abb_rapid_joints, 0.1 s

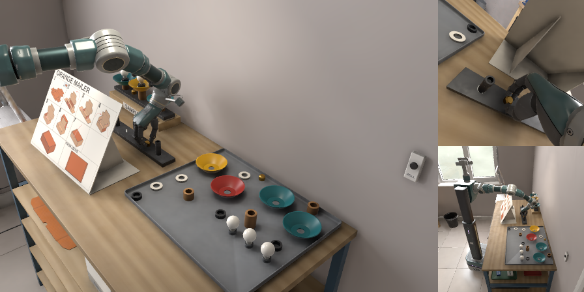R joints 24 96 -78 55 -34 87 17, 158 -634 39, 0 1 -100, -22 98 1, 12, tips 14 34 124, 24 62 125, 6 61 124, -10 43 56, -22 42 51. Torso joints 788. Base. Camera -1071 -282 787, 76 -40 -52, -45 -89 3
MoveAbsJ [23.8,95.6,-78.3,55.0,-34.0,87.4,17.4], vmax, fine, tool0;
g_MoveTo 12.4;
Set_thumb [14.1,33.9,123.5];
Set_index [23.8,61.8,124.6];
Set_middle [5.6,60.8,124.0];
Set_ring [-10.5,42.6,55.6];
Set_little [-22.0,41.8,50.9];
Set_torso [787.8];
Set_base [0.0,0.0,0.0];

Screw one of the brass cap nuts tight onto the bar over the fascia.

MoveAbsJ [24.8,98.6,-88.6,56.2,-12.9,79.8,29.1], vmax, fine, tool0;
g_MoveTo 0.0;
Set_thumb [17.6,50.7,118.2];
Set_index [22.4,54.7,122.4];
Set_middle [6.3,55.1,121.6];
Set_ring [-10.7,42.9,55.2];
Set_little [-21.6,41.8,50.9];
Set_base [0.0,0.1,0.0];
